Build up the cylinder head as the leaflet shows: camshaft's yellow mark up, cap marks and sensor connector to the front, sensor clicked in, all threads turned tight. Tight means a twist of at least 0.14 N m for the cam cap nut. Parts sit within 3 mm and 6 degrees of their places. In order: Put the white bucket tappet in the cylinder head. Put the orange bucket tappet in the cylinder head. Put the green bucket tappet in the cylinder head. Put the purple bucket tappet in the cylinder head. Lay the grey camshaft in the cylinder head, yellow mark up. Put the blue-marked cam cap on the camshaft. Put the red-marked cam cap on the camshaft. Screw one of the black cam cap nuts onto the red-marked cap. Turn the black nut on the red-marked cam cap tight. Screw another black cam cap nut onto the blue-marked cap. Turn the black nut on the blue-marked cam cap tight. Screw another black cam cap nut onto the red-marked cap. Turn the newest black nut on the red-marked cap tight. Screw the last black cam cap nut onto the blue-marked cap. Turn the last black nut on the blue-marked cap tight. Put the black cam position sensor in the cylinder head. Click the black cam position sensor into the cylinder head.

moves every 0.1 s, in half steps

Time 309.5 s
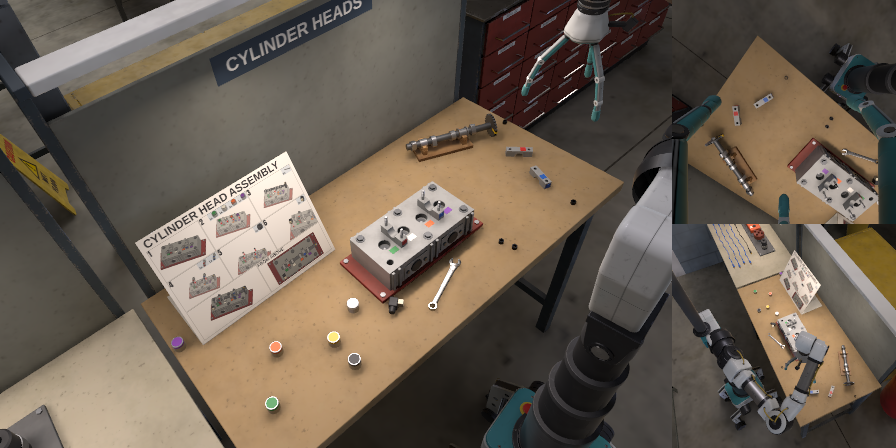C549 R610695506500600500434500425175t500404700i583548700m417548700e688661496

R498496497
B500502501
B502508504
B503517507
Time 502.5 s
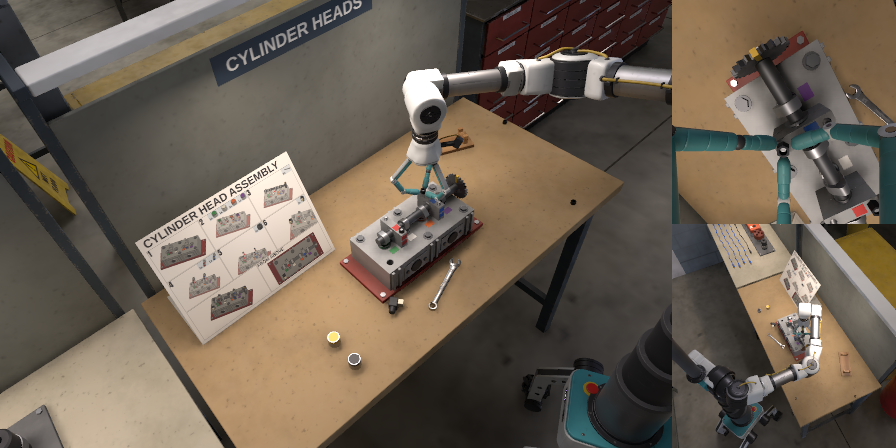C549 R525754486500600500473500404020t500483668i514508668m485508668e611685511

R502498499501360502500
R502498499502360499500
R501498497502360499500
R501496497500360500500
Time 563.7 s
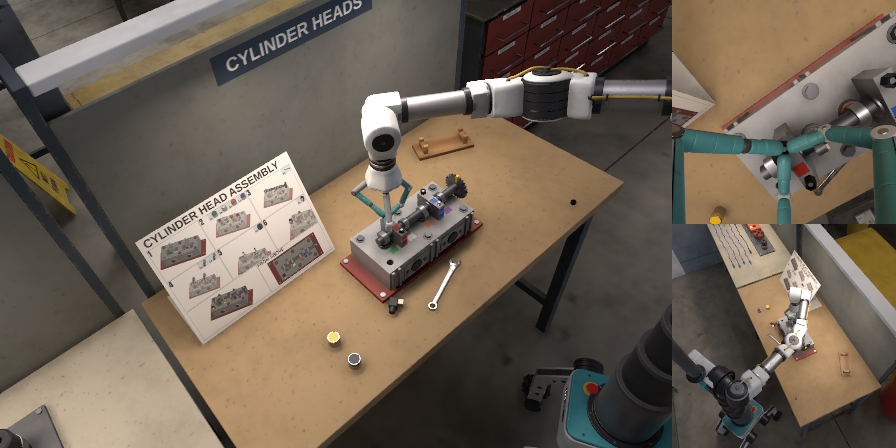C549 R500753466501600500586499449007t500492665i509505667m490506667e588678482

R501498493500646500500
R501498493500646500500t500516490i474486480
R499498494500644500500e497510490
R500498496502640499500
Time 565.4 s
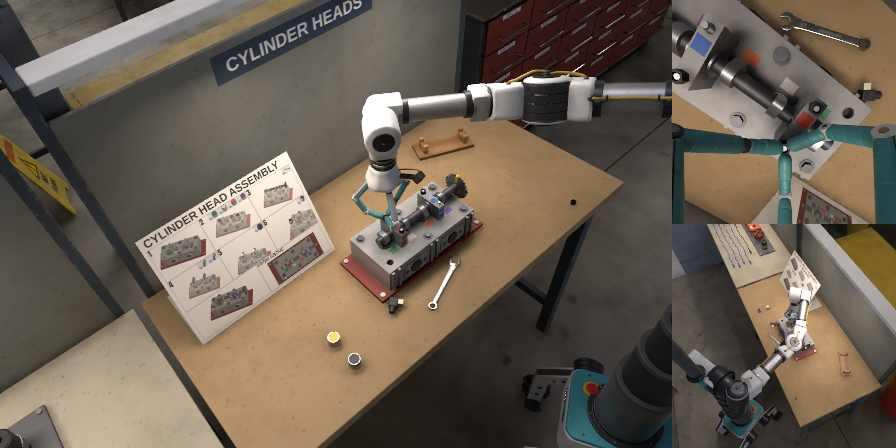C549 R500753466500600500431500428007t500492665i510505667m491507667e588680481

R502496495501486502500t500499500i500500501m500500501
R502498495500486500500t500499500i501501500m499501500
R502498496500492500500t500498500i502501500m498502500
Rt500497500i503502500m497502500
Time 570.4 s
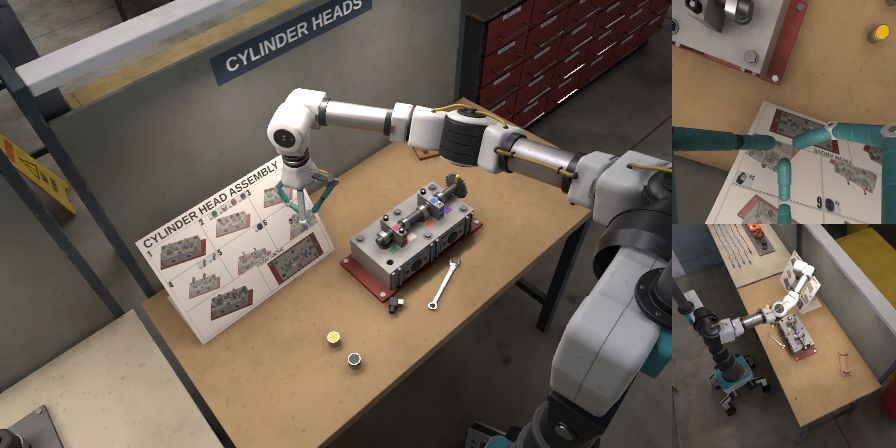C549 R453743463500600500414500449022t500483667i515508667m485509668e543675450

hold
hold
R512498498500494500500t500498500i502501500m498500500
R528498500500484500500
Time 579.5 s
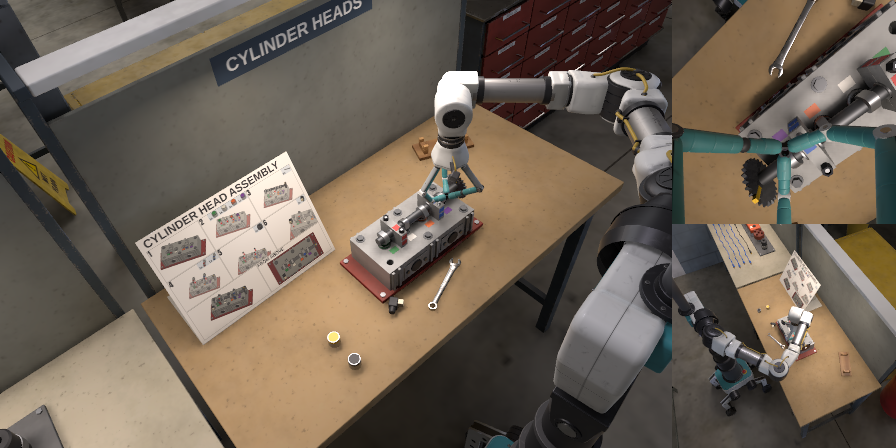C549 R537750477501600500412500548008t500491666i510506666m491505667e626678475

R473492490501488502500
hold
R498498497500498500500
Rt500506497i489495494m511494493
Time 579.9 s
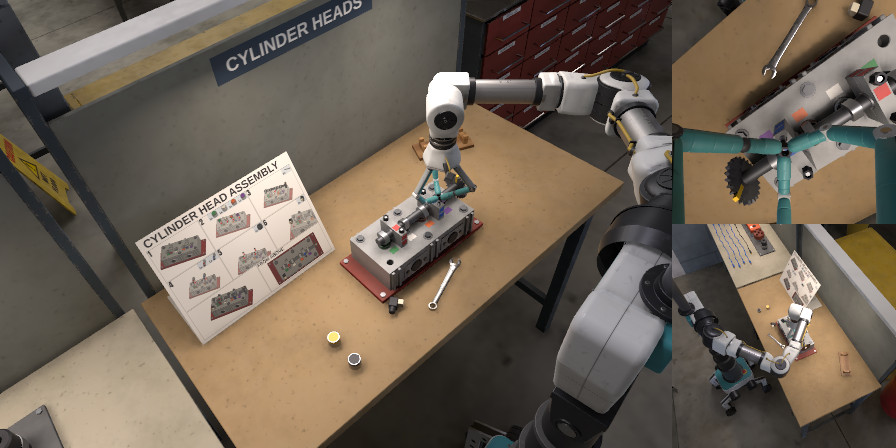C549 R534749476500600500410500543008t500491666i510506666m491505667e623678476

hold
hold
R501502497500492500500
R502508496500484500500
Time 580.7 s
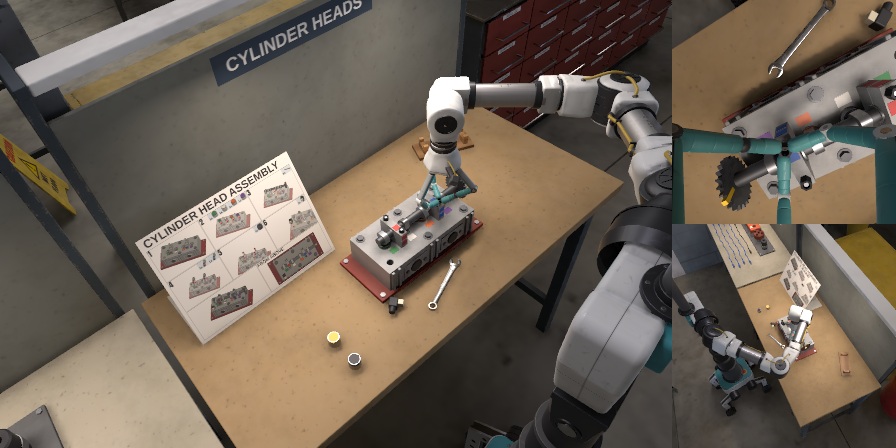C549 R534753476500600500405500531008t500491666i510506666m491505667e623679475

R501510497
hold
hold
R501500497500510500500
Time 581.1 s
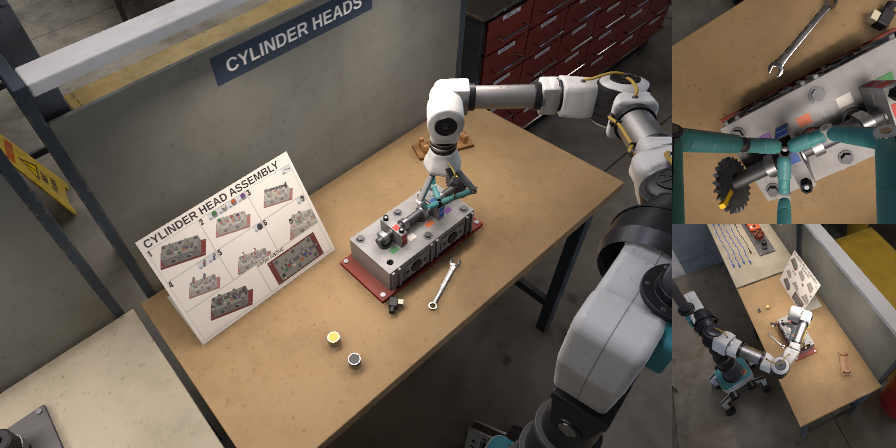C549 R534754476500600500405500530008t500490666i510506666m491505666e623680475

R501500497500526500500
R501500497500550500500
R501500497500576500500
R500500496500604500500
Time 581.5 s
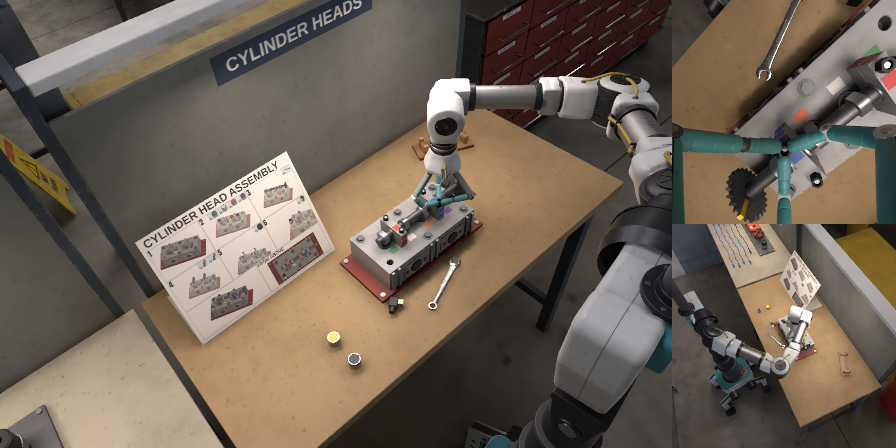C549 R534754476500600500419500559008t500490666i510506666m491505666e623680475

R501500497500626500500e502502499
R501498497500638500500
R501498497500644500500t500506497m510494494
R501498497500644500500
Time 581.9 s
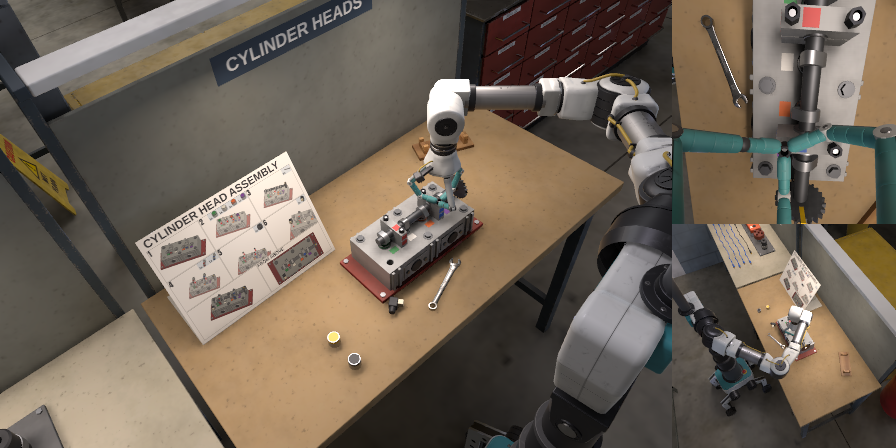C549 R534754476500600500489500599008t500490666i510506666m491505666e623681475

R501498497500644500500
R501498497500644500500
R501498497500644500500
R501498497500644500500
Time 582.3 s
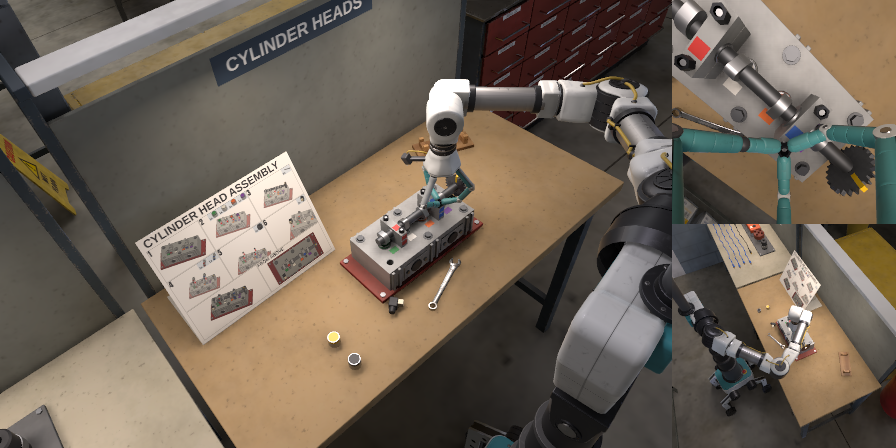C549 R534754476500600500568500573008t500490666i510505666m491505666e623683475

R502498499500644500500
R502498499500644500500
R502498499500644500500
R501498497500644500500
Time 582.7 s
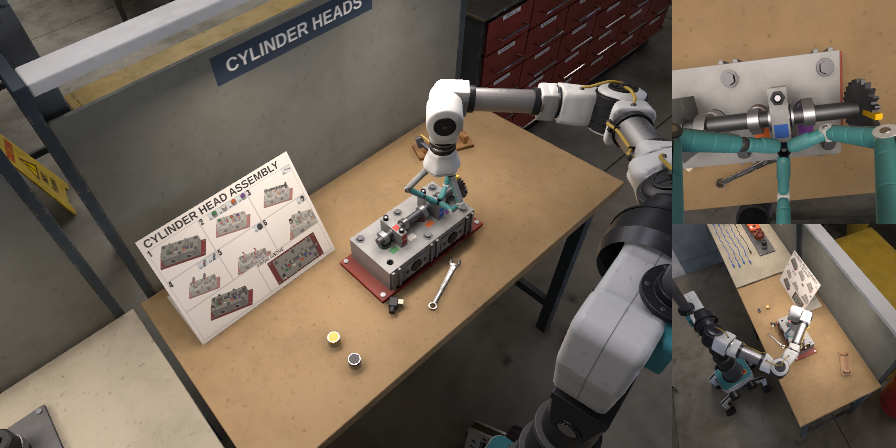C549 R534754476500600500600500495008t500490666i510505666m491505666e623685474

R502498499500644500500e506504499
R503498498501644502500
R503498498501644502500
R502498496500644500500i490496495
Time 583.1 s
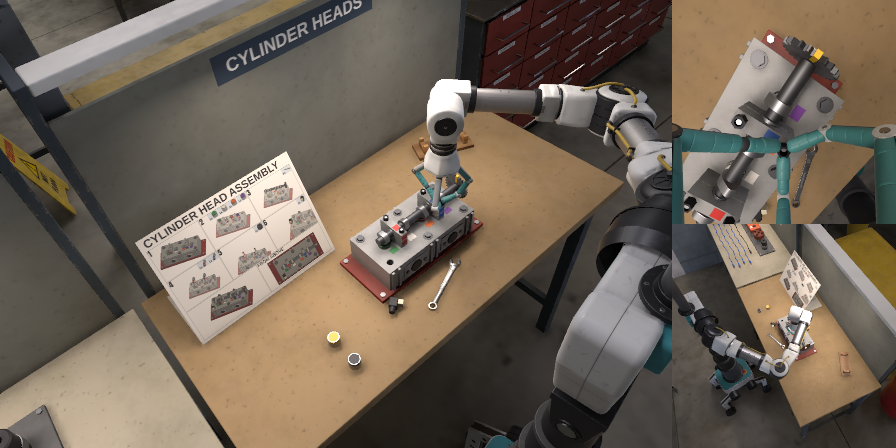C549 R534754476500600500561500421008t500490667i509505666m490505667e623686474

R502498496500644500500
R502498496500644500500
R502498496500644500500
R502498496500644500500
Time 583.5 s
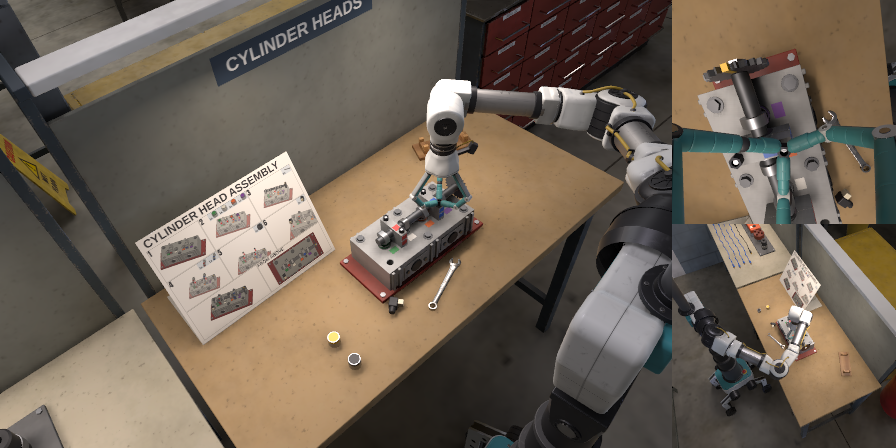C549 R534754476500600500479500402008t500490666i509505666m490505667e623688473

R502498496500644500500
R502498496500644500500
R502498496500636500500
R502498496500594500500
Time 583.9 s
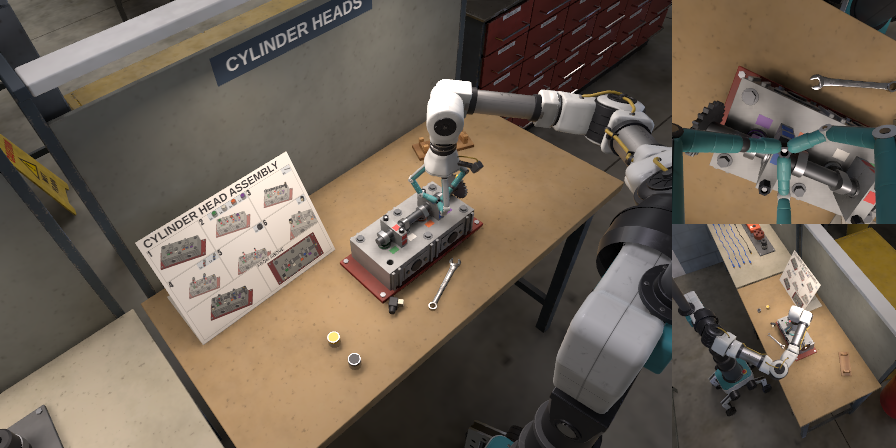C549 R534754476500600500413500450008t500490666i509506667m491505667e623691472

R502498496500548500500
hold
hold
hold
R502496496t500505498i493496496m508495496
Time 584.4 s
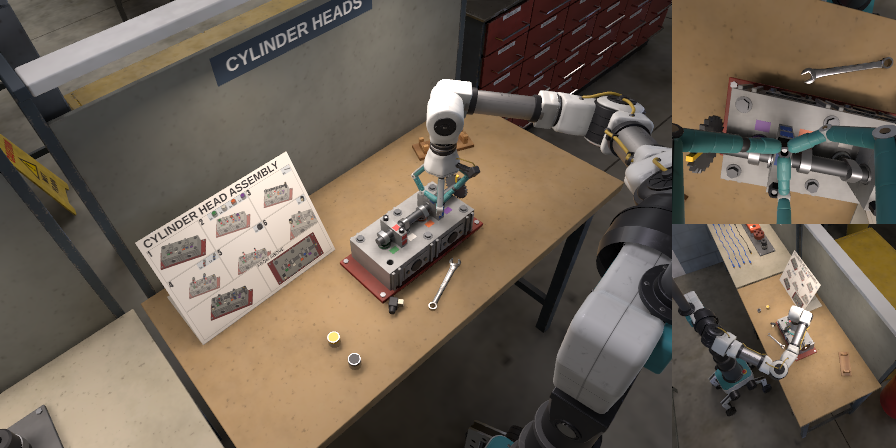C549 R534754476500600500407500462008t500490666i509506667m491505667e623691472

R501496497500494500500t500502499i497499499m503498499
R501494497500478500500t500499500i501500500m499500500
R500496496501458502500t500498500i501500500m499501500
R500496496501422502500t500498500i501501500m499501500
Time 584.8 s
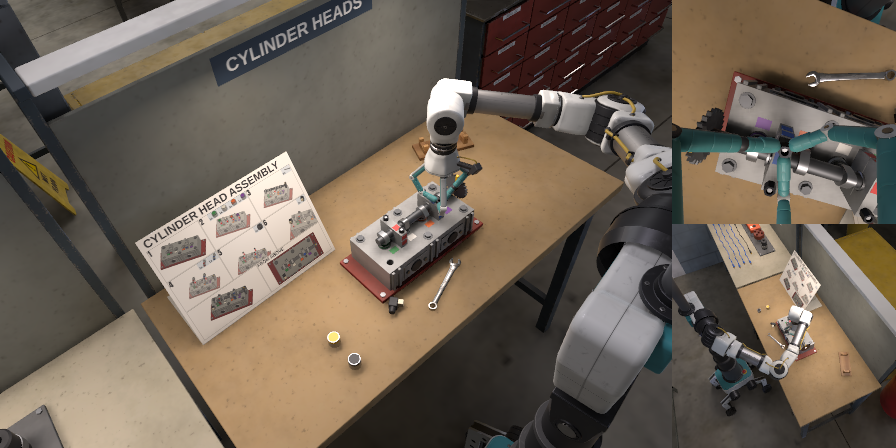C549 R534754476500600500415500448012t500488667i511507667m489506667e623691472

R500496496500392500500t500498500i502501500m498501500
R501496497500370500500t500496500i504502500m496502500
R501498497500364500500t500496500m497502499
R501498497501360502500m498502500
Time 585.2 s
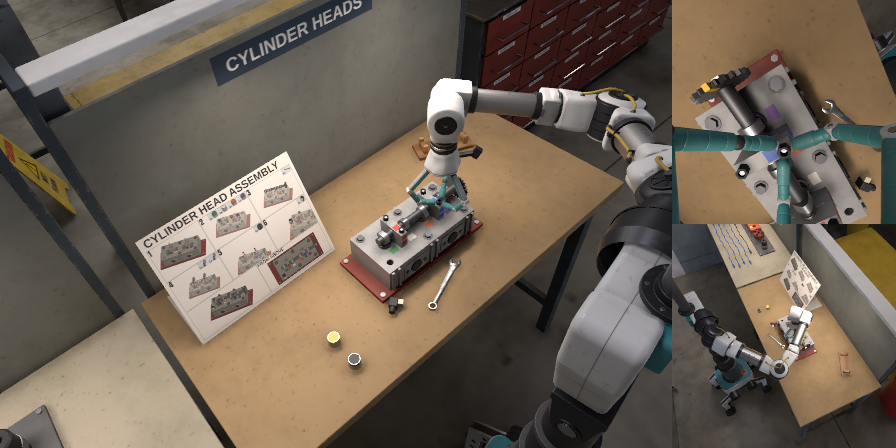C549 R535754476500600500474500403021t500484667i514509667m485508667e623689473

R500498496500360500500t500498501
R500496496500360500500e505482504
R498496497500360500500
R499496498501360502500
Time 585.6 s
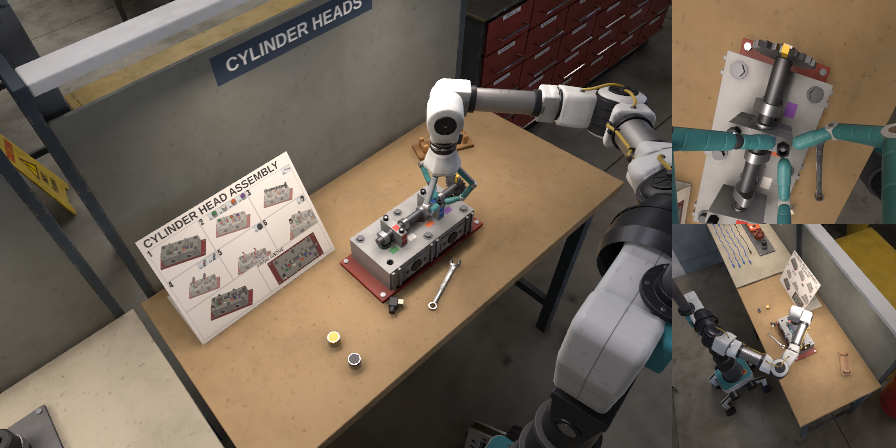C549 R534754476500600499555499417022t500483668i515509667m485509668e623686474

R501498497501360502500
R501498497500362500500
R501498497500362500500
R499496498500360500500
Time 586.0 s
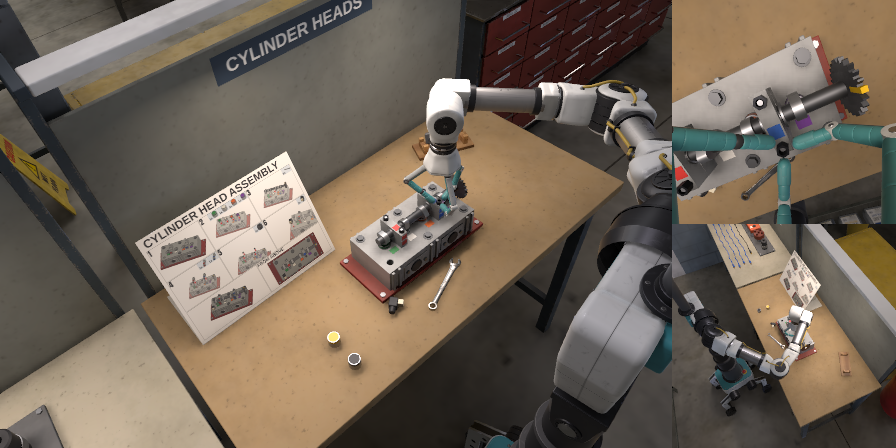C549 R534754476500600499599500486022t500483668i515509667m485509668e623685474

R501496497501360502500
R500498496501360502500
R500498496500360500500
R500498496500360500500
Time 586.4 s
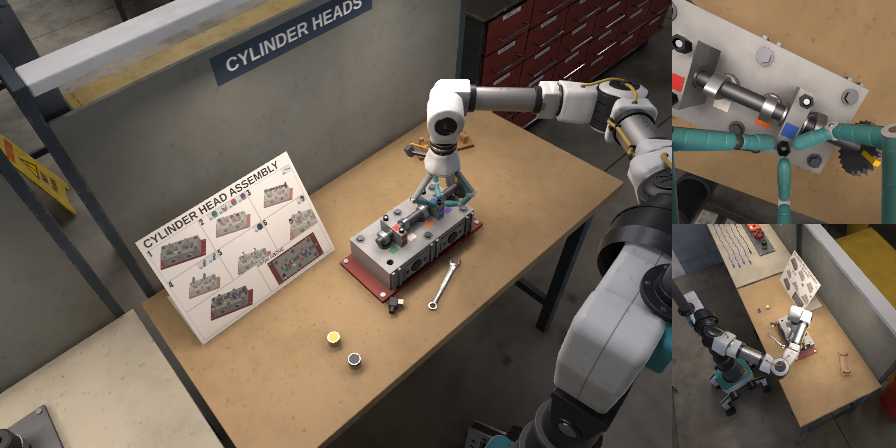C549 R534754476500600500576500565022t500483668i515509667m485509668e623683474

R499496498500360500500
R501498497500360500500
R501498497500360500500
R501498497500362500500
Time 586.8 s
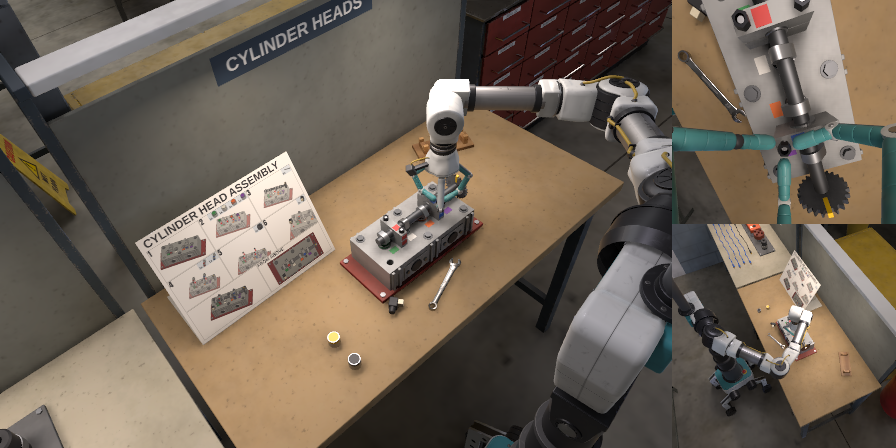C549 R534754476500600500502500600022t500483668i515509667m485509668e623682475

R500496496500362500500
R500496496500360500500
R500496496500368500500e504486502
R501498497500406500500
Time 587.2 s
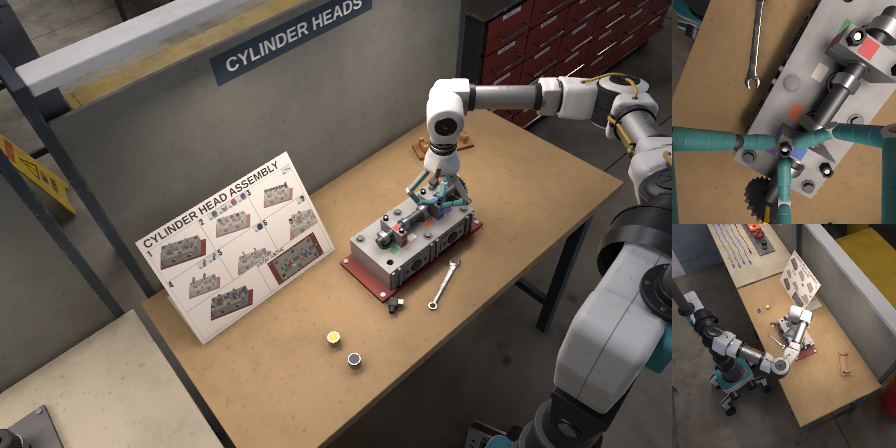C549 R534754476500600500429500571022t500483668i515509667m485509668e623681475

hold
R501498497500484500500
hold
hold
Rt500503500i498498500m502498500
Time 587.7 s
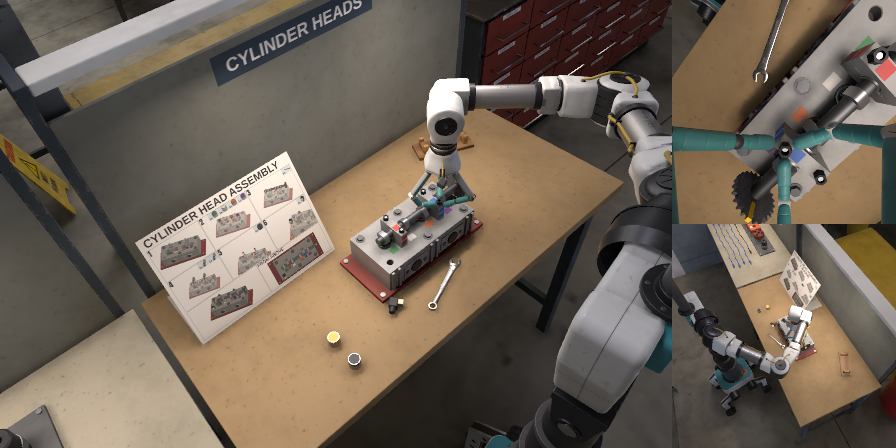C549 R534754476500600500421500561022t500483668i515509667m485509668e623680475

R501498497500502500500t500505500i496497500m504497500
R501498497500504500500t500505500m504497500
R501498497500508500500t500505500i496498500m504498500
R499498498500518500500t500505500i499500500m504498500
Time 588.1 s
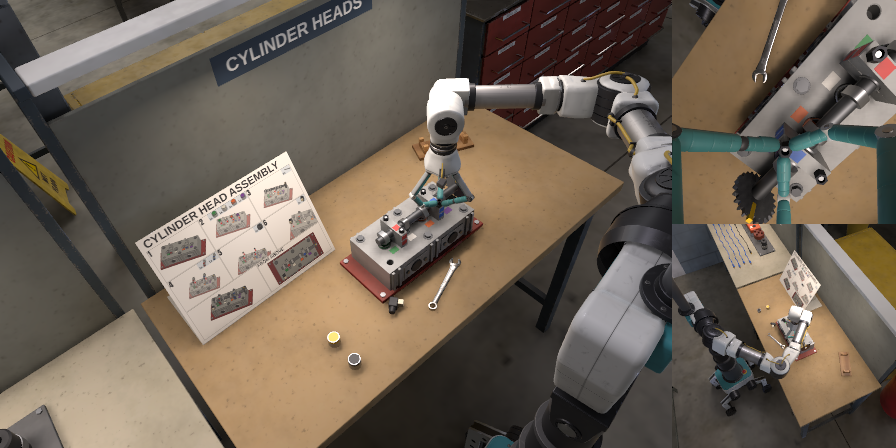C549 R534754476500600500422500563012t500489668i511506668m489506668e623680475

R501498497500534500500t500505500i500501500m501500500
R501498497500570500500t500502498i497498498m503499498
R498498497502604499500t500505496i492495496m506496496
R498498497502628499500t500507495i489494494m509494494
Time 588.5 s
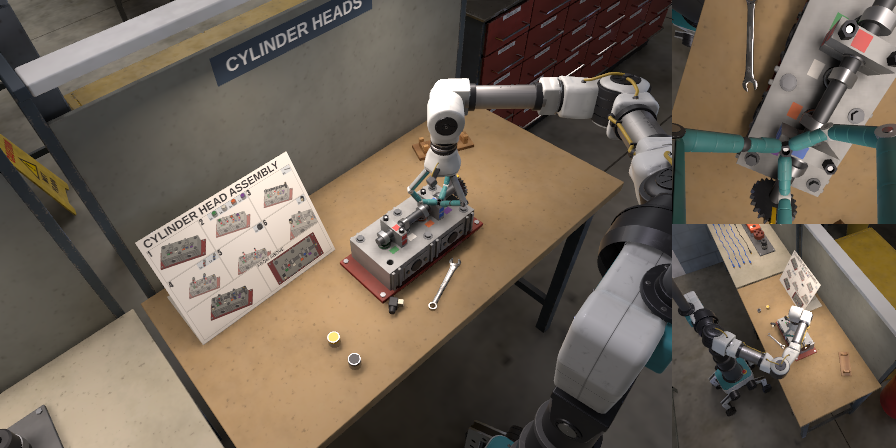C549 R535754476500600500449500586009t500490667i511506667m491506667e623680475

R499496498500638500500t500508495i489494494
R501496497501640502500i489494494m510495495
R501496497500640500500t500508495
R501496497500640500500
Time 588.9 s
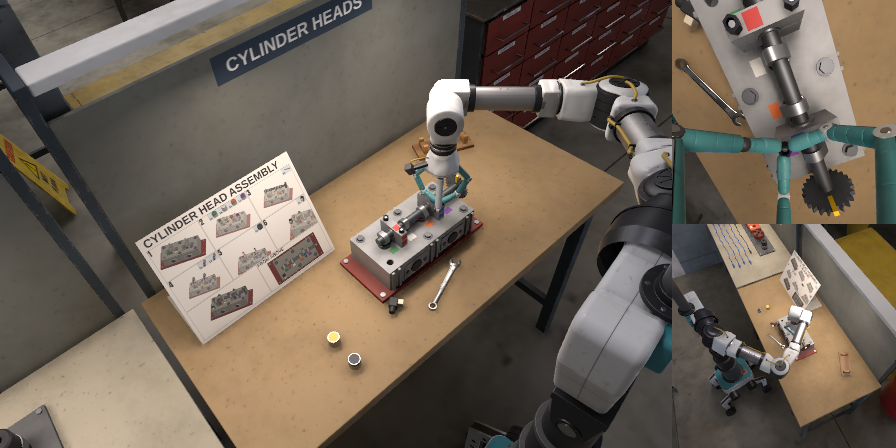C549 R534754475500600500530500595008t500491667i510506667m491505667e623682475

R502496499500640500500
R502496499500642500500
R502498499500642500500
R502496499500642500500
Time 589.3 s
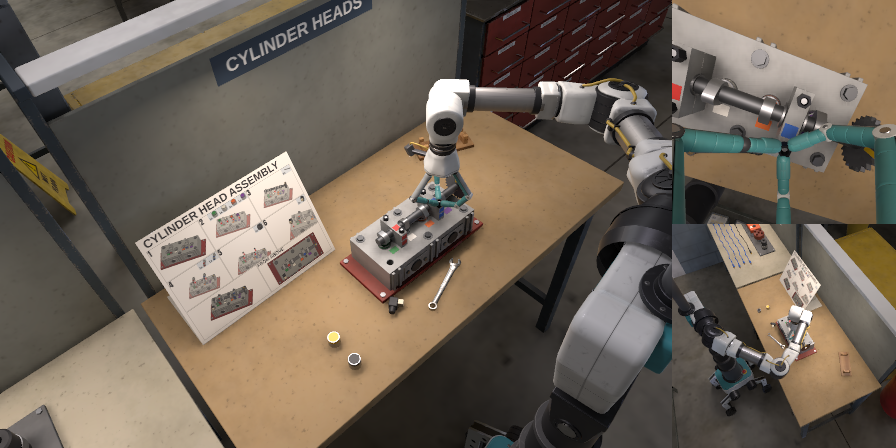C549 R534754475500600500591500541008t500490667i510506667m491505667e623684474

R503496498500640500500e506502499
R503496498500640500500
R503496498500640500500
R503498498500640500500
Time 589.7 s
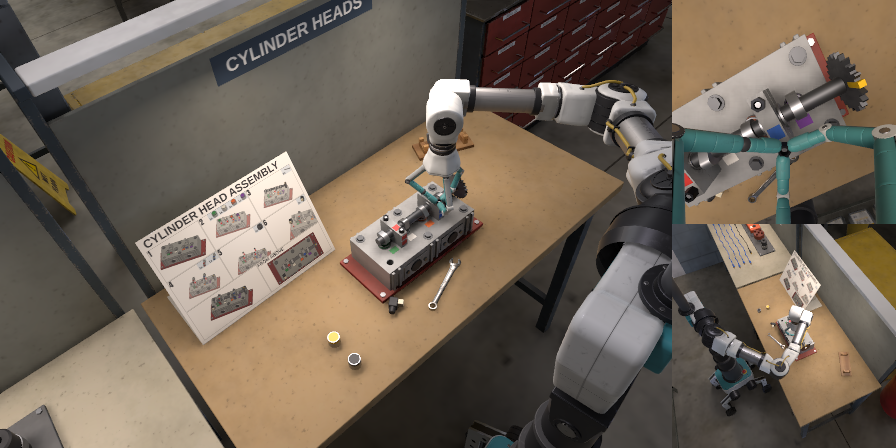C549 R534754476500600499591500458008t500490667i510506667m490504667e623685474

R502498496500640500500
R502496496500642500500
R502496496500642500500
R502498496500640500500
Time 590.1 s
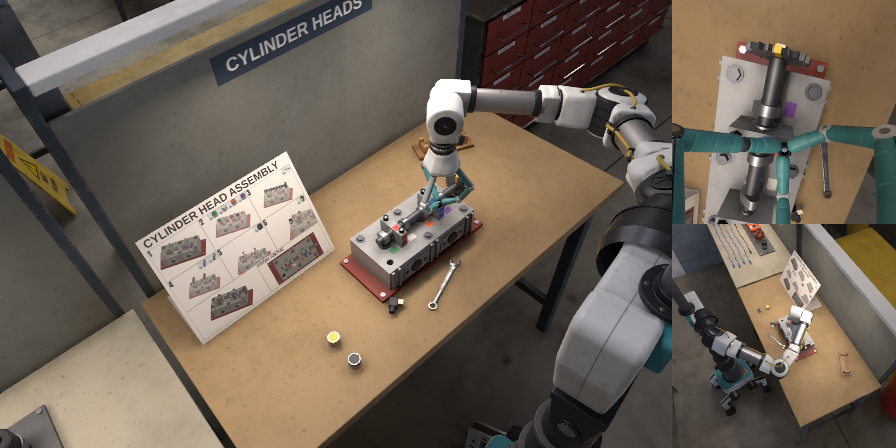C549 R534754476500600499529500404008t500490667i509506667m490504667e623687473

R502498496502640499500
R502498496502640499500
R502496495500640500500
R502496495500640500500
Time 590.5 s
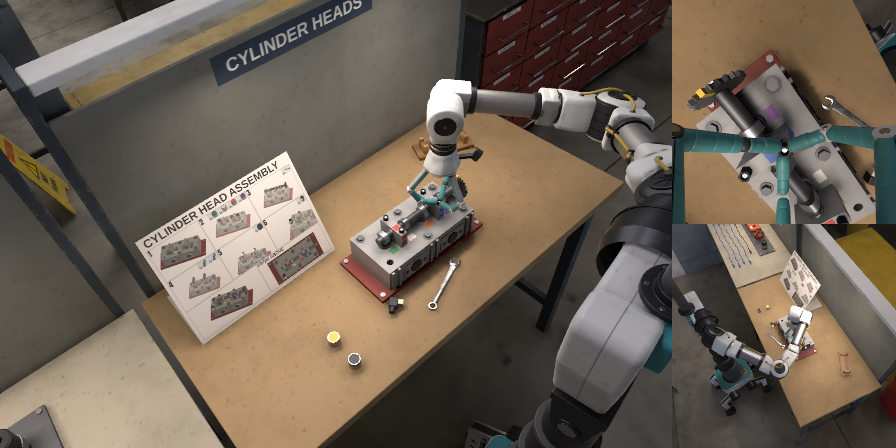C549 R534754476500600500447500415008t500491667i509506667m490505667e623689473

R502496495500632500500m511496493
R502496495500594500500
hold
R502496495500516500500
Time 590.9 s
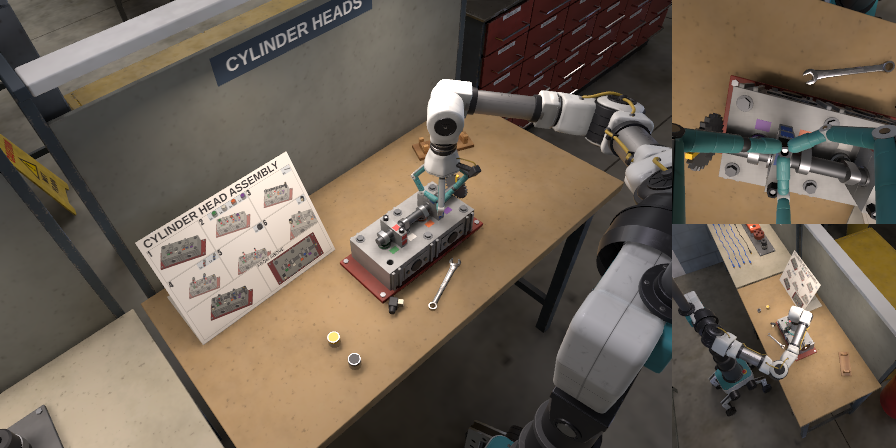C549 R534754476500600500408500461008t500491667i509506667m490505667e623691472

hold
R500496496t500507496i491493494
Rt500505497i493494495m509497495
Rt500502499i497498499m503499499
R500496496502492499500t500499500i500501500m499500500
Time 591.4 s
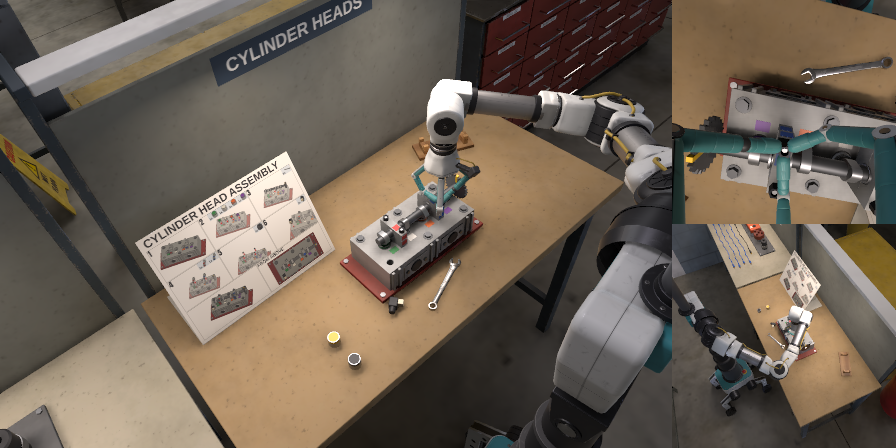C549 R534754476500600500407500462009t500490667i509506667m490505667e623691472

R500496496502478499500t500499500i501501500m499501500
R500496496501458502500t500498500i502501500m499501500
R501498497501424502500t500498500i502501500m498501500
R501498497500392500500t500495500i504502500m496503500
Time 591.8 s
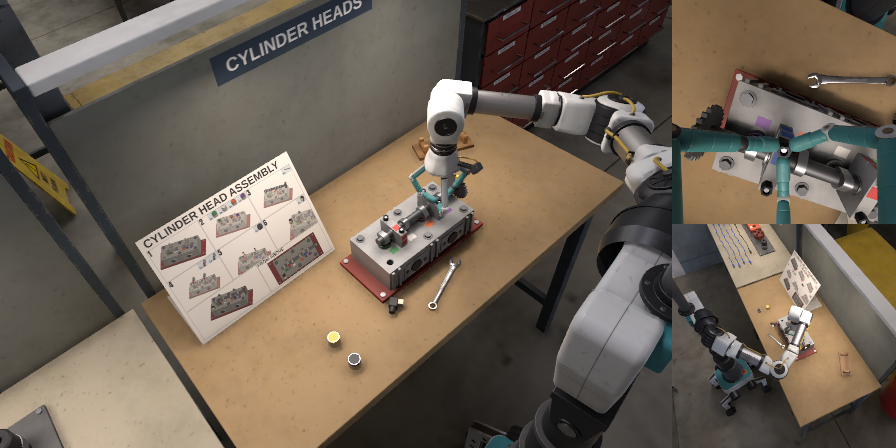C549 R534754476500600500419500442014t500488667i511508668m488506668e623691472

R501498497500370500500t500495500
R498496497500364500500m499502500
R499496498500362500500i501500500
R501496497500360500500e503480505
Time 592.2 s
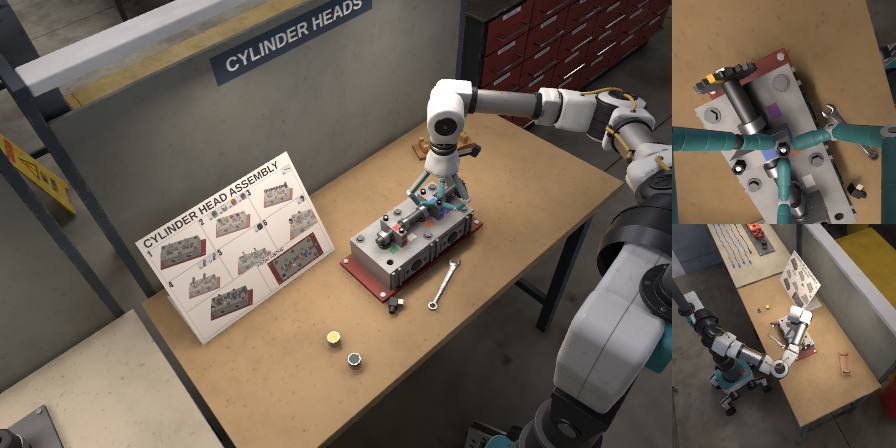C549 R534754476500600500484500401022t500483667i514509668m485509668e623689473

R501498497500360500500
R501498497501360502500
R501498497501360502500
R501496497500360500500
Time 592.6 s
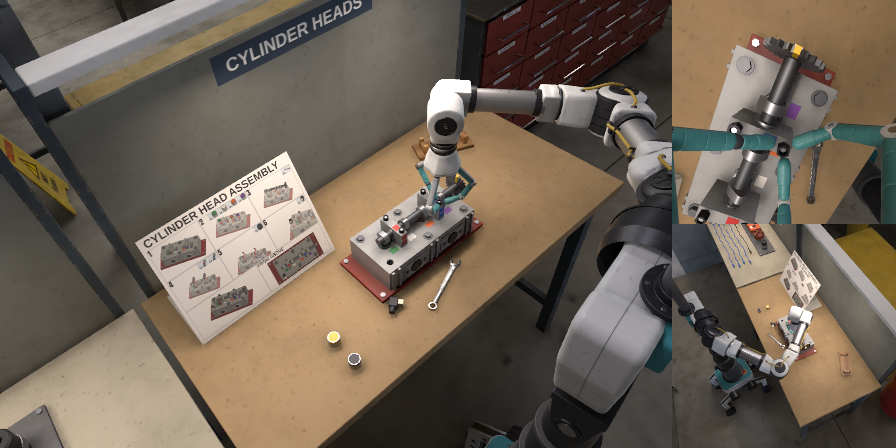C549 R534754476500600500564500423022t500483667i515509668m485509668e623686474

R498496497500360500500
R498498497500362500500
R500498496501360502500
R501498497501360502500
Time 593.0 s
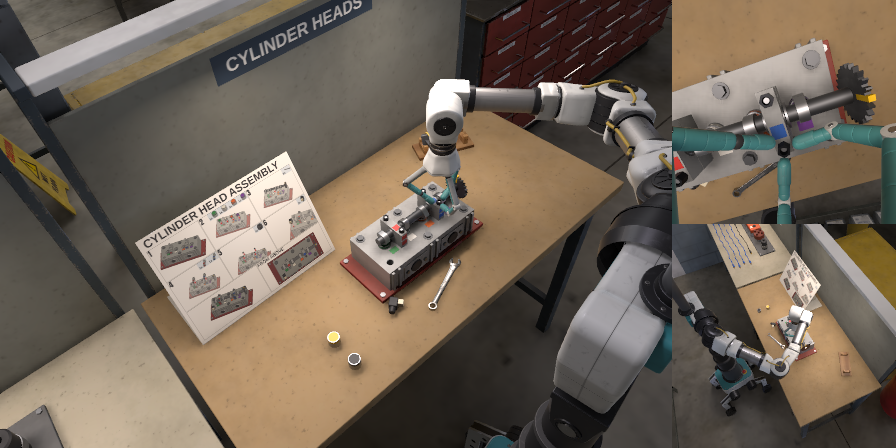C549 R534754476500600500600500496022t500483667i515509668m485509668e623684474

R501498497500360500500
R501498497500360500500
R499496498500360500500
R501496497500360500500
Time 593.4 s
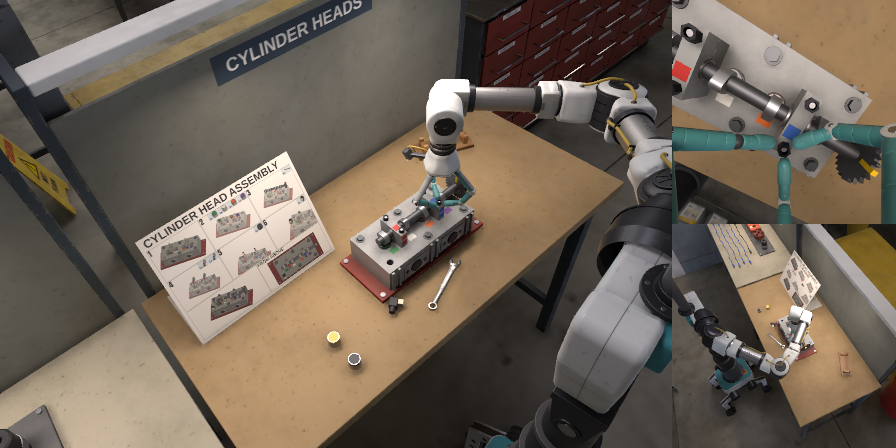C549 R534754476500600500569500572022t500483667i515509668m485509668e623683475

R500498496500362500500
R500498496500362500500
R498496497500360500500
R499496498500360500500
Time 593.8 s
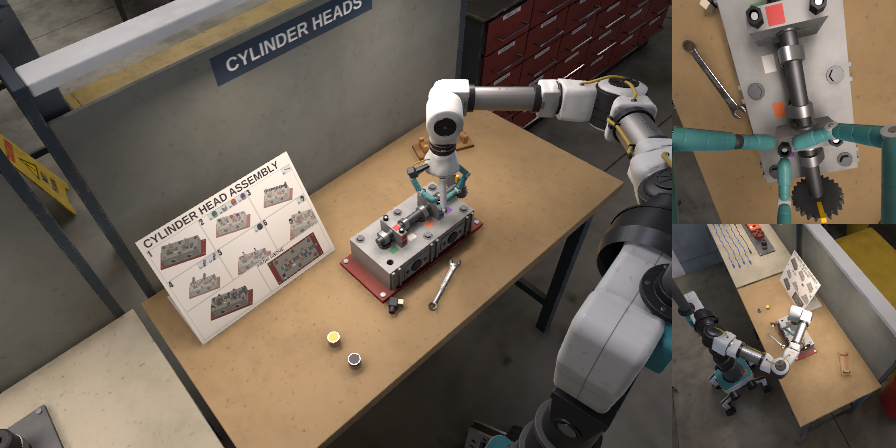C549 R534754476500600500492500600022t500483667i515509668m485509668e623682475

R501496497500360500500
R501498497500368500500e505488502
R500498496500408500500
R500498496500452500500
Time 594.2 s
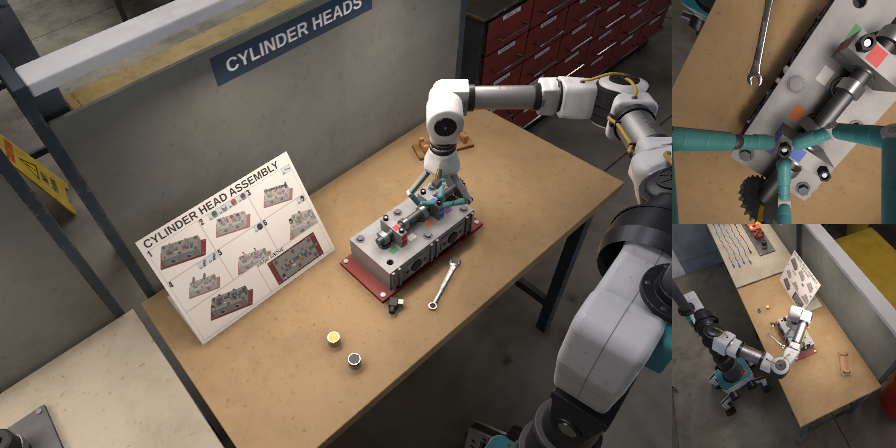C549 R534754476500600500425500567022t500483667i515509668m485509668e623680475

hold
R501498497
hold
Rt500503500i498498500m502498500
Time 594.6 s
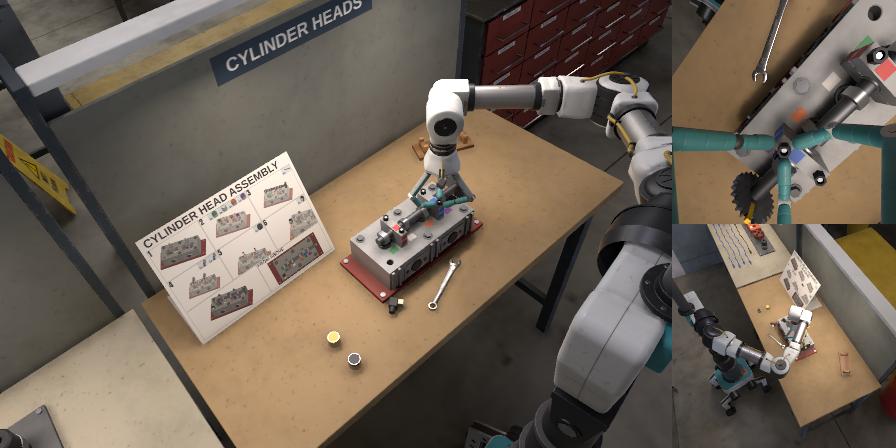C549 R534754476500600500421500561022t500483667i515509668m485509668e623680475

Rt500505500i496497500m504497500
R501498497500502500500t500505500i496497500m504497500
R501498497500504500500t500505500i495498500m505498500
R501498497500508500500t500505500i495498500m505498500
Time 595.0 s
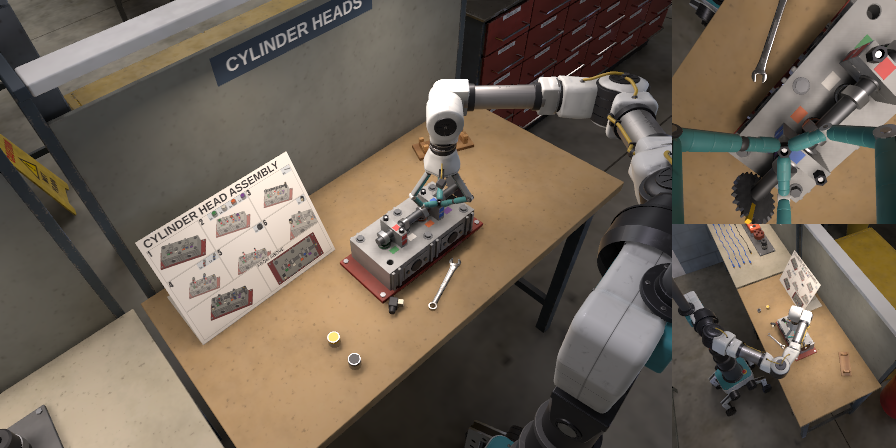C549 R534754476500600500422500562010t500489668i510506668m490506668e623680475

R501498497500518500500t500500499i499500499m501500499
R501498497500534500500t500503497i496497496m504497496
R499498498500570500500t500506495i492495494m508495494
R498496497500604500500t500508495i489494493m510493493
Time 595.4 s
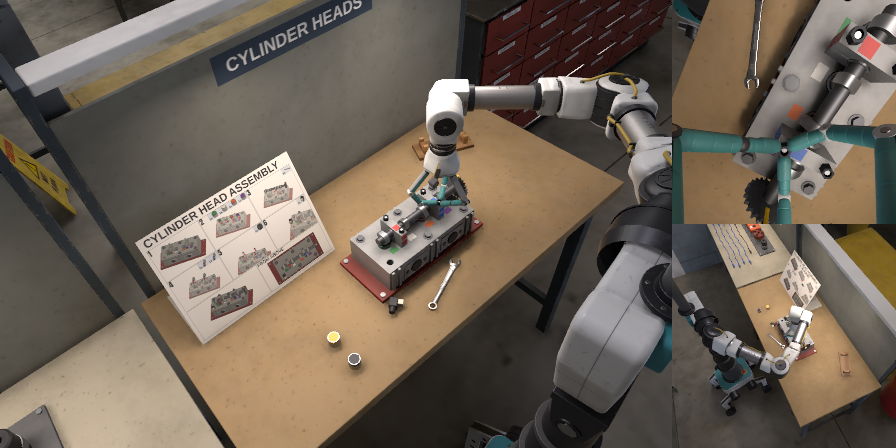C549 R534754476500600500442500582009t500490666i510505667m491506667e623680475

R500496496502628499500i489495494m509494495
R500496496502636499500
R501496497500640500500
R501496497501640502500m510495494
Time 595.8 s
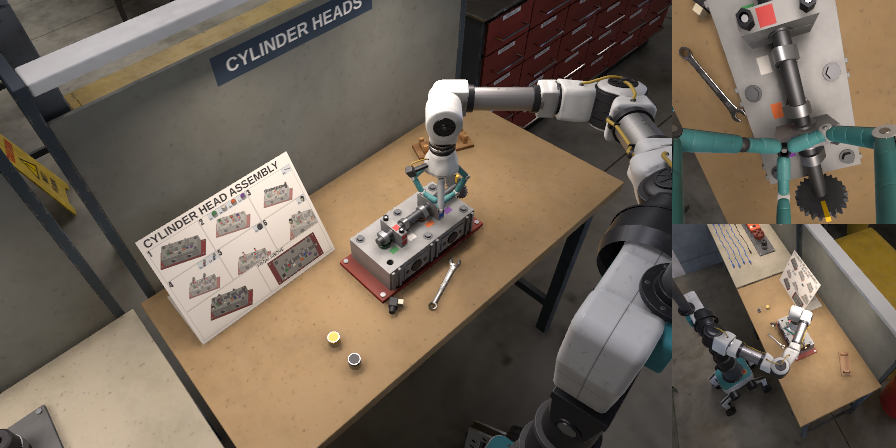C549 R534754476500600500520500598008t500490666i509505667m490505667e623682475

R501496497501640502500
R501496497500640500500
R501496497500640500500e504500500
R501496497500642500500
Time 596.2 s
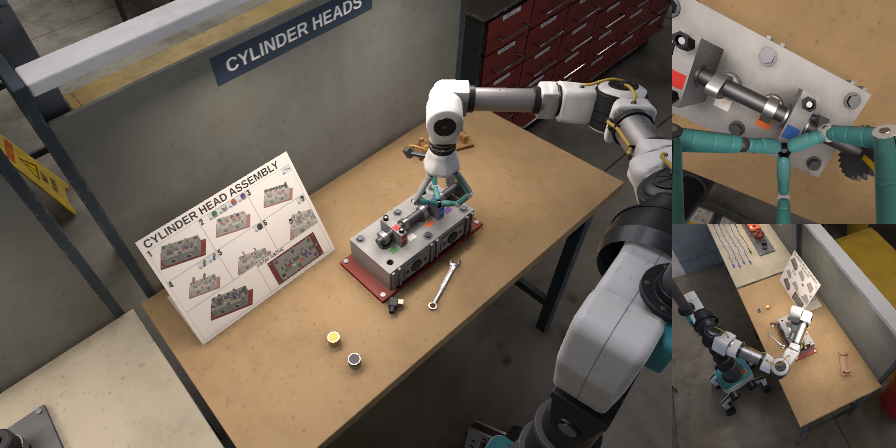C549 R534754476500600500586500550008t500490666i509505667m490505667e623683474

R501496497500642500500
R501496497500640500500
R501496497500640500500
R501496497500640500500
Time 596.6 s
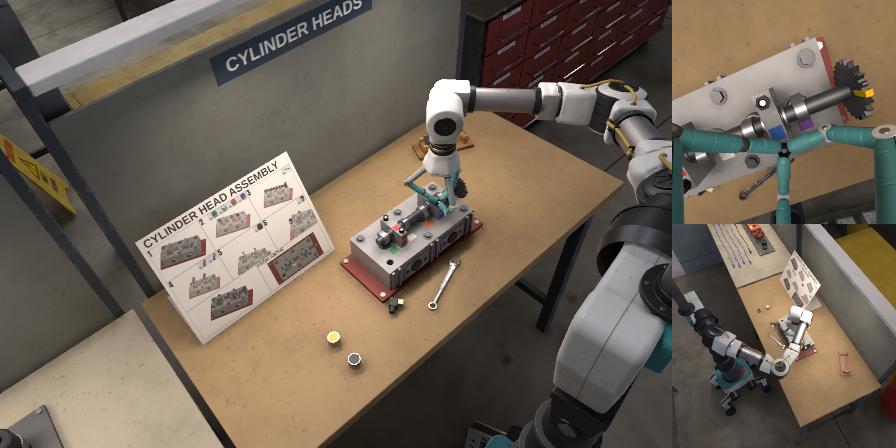C549 R534754476500600499595500468008t500490666i509505667m490505667e623684474

R502496495500640500500
R500496496500640500500
R500496496500640500500
R500496496500640500500
